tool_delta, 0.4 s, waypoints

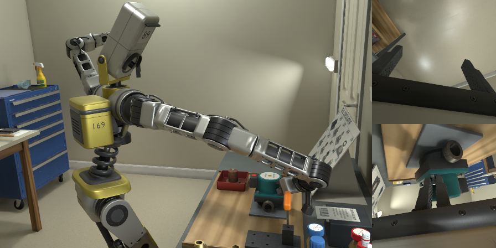R 293 521 1080, -26 59 77, -95 0 -32, 9. L -282 211 1870, 0 100 0, -53 0 85, 110. Base. Camera 615, -1 25 97, 100 4 0

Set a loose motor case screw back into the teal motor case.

R502501502500500500497 B500500500
